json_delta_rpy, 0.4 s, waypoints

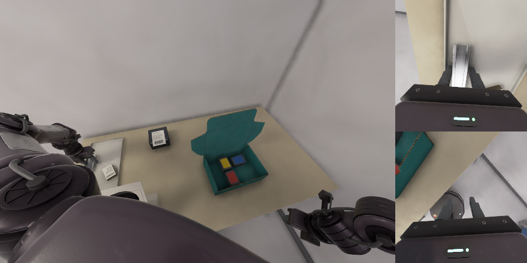R 333 -248 142, 20 0 -98, 0 -100 0, 40. L 186 754 21, -1 0 -100, 67 -74 0, 41. Base. Head 26 49. Camera 124 36 718, 59 29 -75, 43 -90 0

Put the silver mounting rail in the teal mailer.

{"right": {"position": {"x": -0.1, "y": -0.8, "z": -0.1}, "rotation": {"roll": 0.1, "pitch": 0.0, "yaw": 0.0}}, "left": {"position": {"x": -0.2, "y": -0.5, "z": 0.5}, "rotation": {"roll": 0.0, "pitch": 0.1, "yaw": 0.0}, "grip": 0.01}, "base": {"forward": 0.1, "left": 0.2, "turn_left": 0.0}}
